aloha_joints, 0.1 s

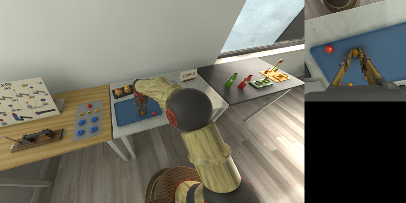R joints -35 8 40 77 0 55 20, 515 343 27, 0 0 -100, -26 96 0, 25. Torso joints 97. Base. Camera 53 205 724, 64 8 -77, 13 -99 0
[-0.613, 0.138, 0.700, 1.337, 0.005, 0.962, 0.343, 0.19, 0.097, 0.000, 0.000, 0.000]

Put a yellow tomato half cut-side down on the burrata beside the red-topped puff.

[-0.612, 0.136, 0.698, 1.337, 0.005, 0.966, 0.343, 0.18, 0.097, 0.000, 0.000, 0.000]
